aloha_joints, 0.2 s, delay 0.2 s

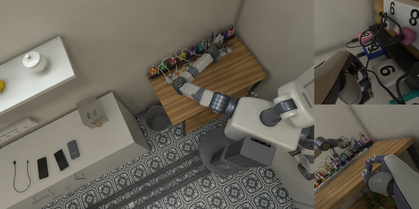R joints -19 32 -41 116 -44 10 128, 295 37 857, -3 98 -20, 98 7 17, 0, tips 33 78 94, 29 110 122, 6 40 64, -10 37 59, -22 37 54. L joints 20 52 -25 100 7 -42 -22, 648 438 941, 57 69 -44, -76 65 4, 2, tips 17 -34 108, 18 -57 109, 6 -45 62, -10 -43 55, -22 -42 50. Torso joints 722. Base. Camera -323 255 2256, 23 25 -94, 42 -90 -13
[0.350, 0.906, -0.437, 1.740, 0.117, -0.737, -0.382, 0.02, 0.017, -0.034, 0.108, 0.018, -0.057, 0.109, 0.006, -0.045, 0.062, -0.010, -0.043, 0.055, -0.022, -0.042, 0.050, -0.331, 0.550, -0.711, 2.017, -0.768, 0.171, 2.230, 0.00, 0.033, 0.078, 0.094, 0.029, 0.110, 0.122, 0.006, 0.040, 0.064, -0.010, 0.037, 0.059, -0.022, 0.037, 0.054, 0.722, 0.000, 0.000, 0.000]

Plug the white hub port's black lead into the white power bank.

[0.313, 0.939, -0.368, 1.946, 0.273, -0.881, -0.282, 0.00, 0.018, -0.044, 0.102, 0.020, -0.047, 0.103, 0.006, -0.044, 0.063, -0.011, -0.043, 0.056, -0.021, -0.041, 0.051, -0.330, 0.550, -0.712, 2.017, -0.768, 0.170, 2.230, 0.00, 0.033, 0.078, 0.094, 0.029, 0.110, 0.122, 0.006, 0.040, 0.064, -0.010, 0.038, 0.058, -0.022, 0.037, 0.054, 0.722, 0.000, 0.000, 0.000]
